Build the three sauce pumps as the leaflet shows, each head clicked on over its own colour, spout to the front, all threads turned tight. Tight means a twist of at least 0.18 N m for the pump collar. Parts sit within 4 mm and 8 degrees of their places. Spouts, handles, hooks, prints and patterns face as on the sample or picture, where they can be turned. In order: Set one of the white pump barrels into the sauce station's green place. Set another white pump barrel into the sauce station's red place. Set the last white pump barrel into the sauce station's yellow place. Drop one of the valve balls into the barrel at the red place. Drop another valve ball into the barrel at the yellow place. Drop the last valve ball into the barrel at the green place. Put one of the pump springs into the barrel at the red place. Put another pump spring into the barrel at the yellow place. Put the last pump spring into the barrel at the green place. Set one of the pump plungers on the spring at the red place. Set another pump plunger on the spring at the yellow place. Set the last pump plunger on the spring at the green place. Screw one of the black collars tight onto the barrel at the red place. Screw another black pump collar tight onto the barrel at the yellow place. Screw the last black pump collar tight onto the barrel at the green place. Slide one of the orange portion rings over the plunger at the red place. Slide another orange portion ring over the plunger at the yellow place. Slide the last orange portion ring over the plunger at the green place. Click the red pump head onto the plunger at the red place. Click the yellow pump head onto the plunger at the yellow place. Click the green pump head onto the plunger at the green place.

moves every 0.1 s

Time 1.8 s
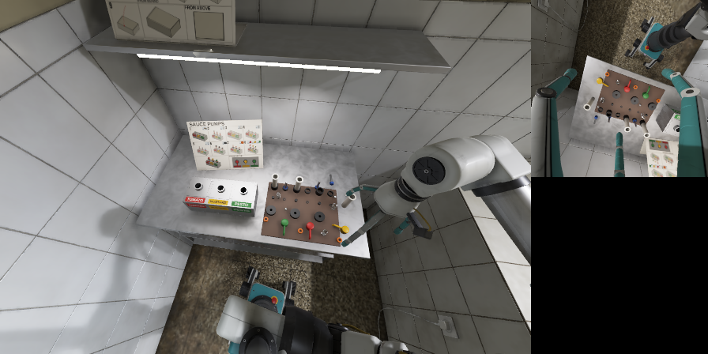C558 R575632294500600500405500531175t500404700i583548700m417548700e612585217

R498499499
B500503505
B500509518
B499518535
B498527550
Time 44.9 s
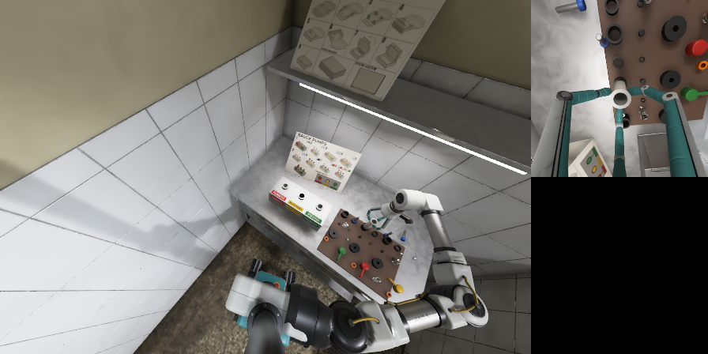C558 R651743330500600500404500472030t500477699i520511699m483510700e645667242

Rt500504500i496498500m505497500
Rt500504500i496498500m505497500
Rt500501500i497498499m504498499
Rt500505498i491495497m509495496
Rt500507498i488493496m511494495
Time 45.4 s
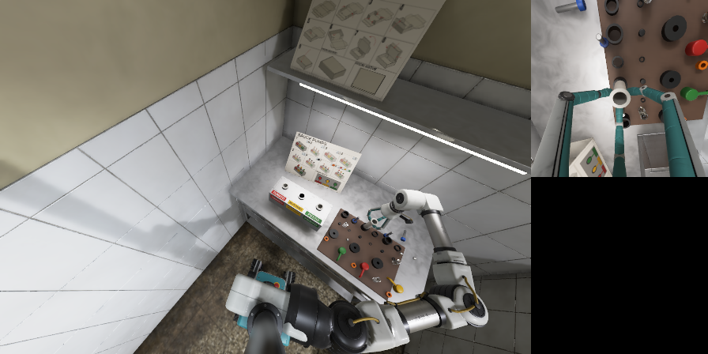C558 R651743330500600500404500472026t500479699i518510699m485508699e645667241

R499497499i489494496
R499491499
R499482500t500506498
R498468500i490495497
R495456501
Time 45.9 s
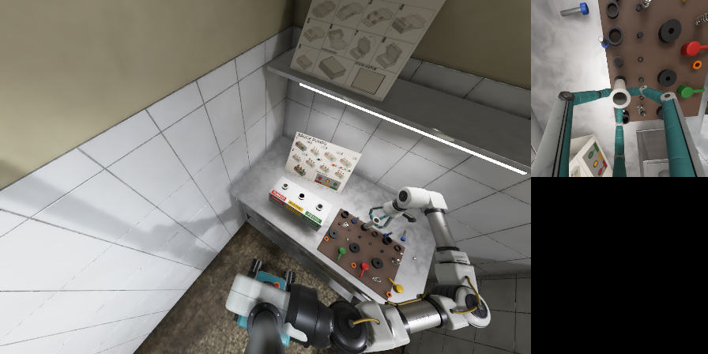C558 R651736331500600500404500472025t500480699i518510699m485508699e645666241

R485448505500500500500e500486508
R472448510500500501500e499485514
R459453516
R450459519
R443466522
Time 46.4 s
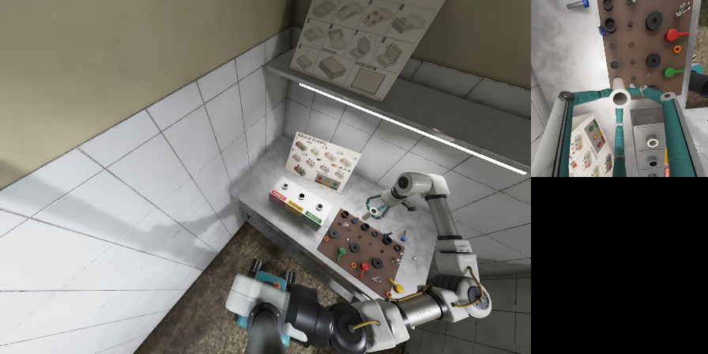C558 R636716337500600500404500472025t500480698i518509699m485508699e644660248

R440471523
R439477524499500501500
R438479524i489496497
R437483524e485493540
R436485524500500501500e484486538
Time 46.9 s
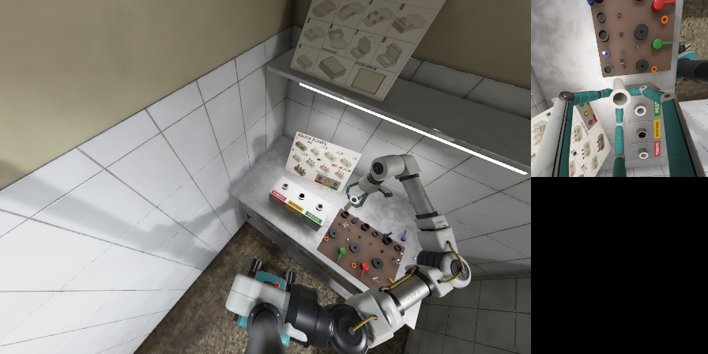C558 R609706347499600499404499472025t500480698i518510699m485508699e639657266

R436487524e482487537
R436488525500500501500e479488539
R436491525e477486540
R436494525500500501500e473486538
R436494525
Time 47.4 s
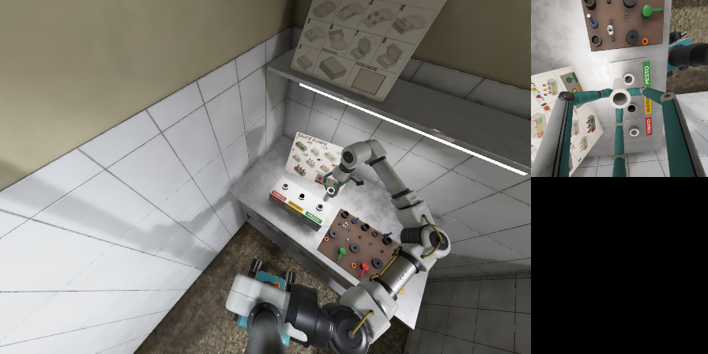C558 R581703358498600499404498472025t500480698i518510699m485508699e629651284

R436498524500500501500
R438501524
R442505522500500501500
R455510516
R470512509
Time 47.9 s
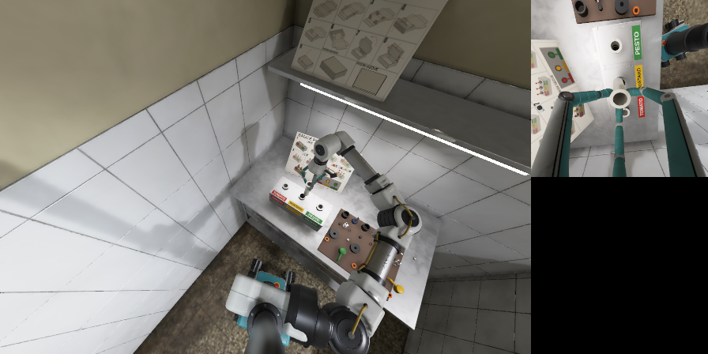C558 R557705367497600498404497472025t500480698i518510699m485508699e614649300

R485509504501500501500
hold
hold
Rm511496497
hold
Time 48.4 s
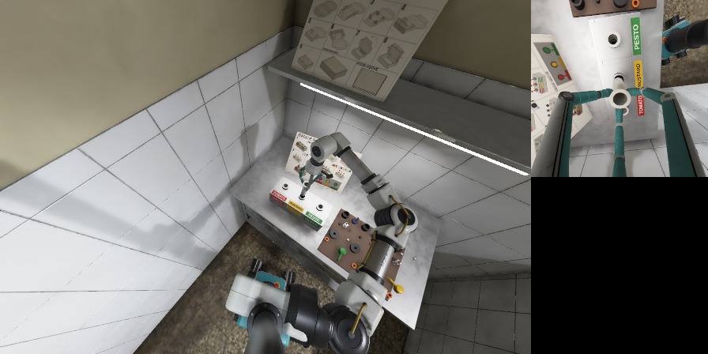C558 R555707368496600499404496472025t500480698i518510699m485509699e613651302

hold
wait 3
R499501498500500501500
R499504497
R499508497499500501500
R499512498
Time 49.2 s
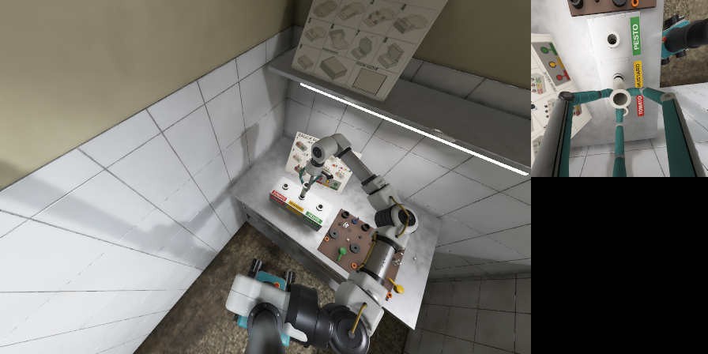C558 R555708368495600499404495472025t500480698i518510699m485509699e613652301

R498518499
R498523499
R499532499
R499540499t500504499i488496496m511495496
R499545499
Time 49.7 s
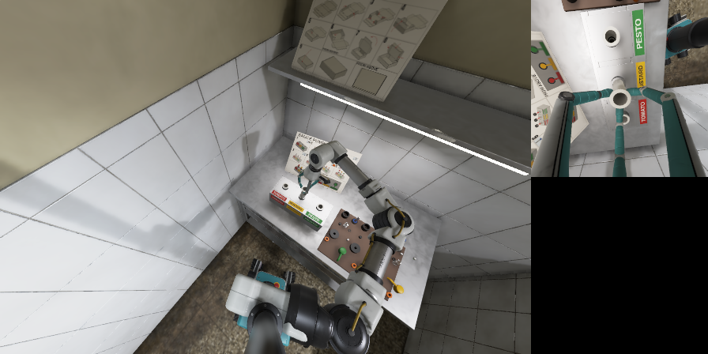C558 R555721368495600498404495472025t500480698i518510699m485509699e614658301

R499544499
R499535499
R498525499
R498513499
hold
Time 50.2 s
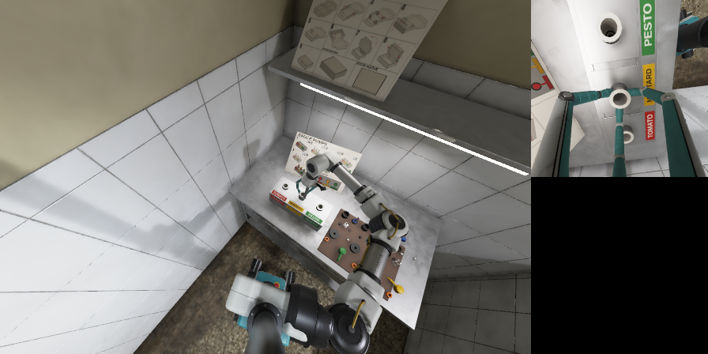C558 R555736368495600498404495472025t500480698i517510699m485509699e614665300

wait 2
R499499500
Rt500503499i492497497m509497497
Rt500501500i497499499m503499499
R499500499t500499500i501500500m499500500
Rt500498500i501500500m499500500
